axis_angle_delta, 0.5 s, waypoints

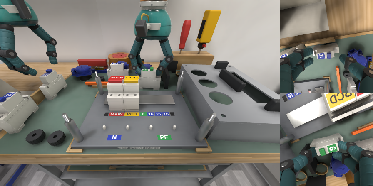R 496 -31 76, 0 -1 -100, 33 94 -1, 33, tips 0 -26 145, 12 29 146, -12 20 145. L 472 269 105, 0 0 -100, 98 -22 0, 54, tips 0 36 145, 12 -35 147, -12 -35 147. Base. Head 0 37. Camera 194 0 215, 80 0 -60, 0 -100 0

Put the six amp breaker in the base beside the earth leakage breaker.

right position: 0.0 0.1 1.4; gripper: 1.6; thumb: 0.0 1.5 -0.5; index: 0.0 -1.6 -0.4; middle: 0.0 -0.5 -0.2
left position: 0.0 0.0 0.0; gripper: 5.4; thumb: 0.0 0.0 0.0; middle: 0.0 0.0 0.0
base: 0.0 0.0 0.0
head: 0.0 -0.1
